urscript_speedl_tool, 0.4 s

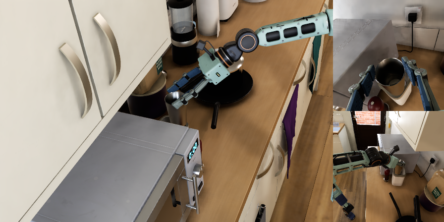R -72 876 1121, -83 53 -17, -20 0 98, 66. Camera 1152, -8 64 77, 99 12 0

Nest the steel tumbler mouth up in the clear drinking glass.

speedl(in_tool([-0.029, 0.011, 0.102, 0.03, -0.01, -0.02]), a=5)
rq_move(144)
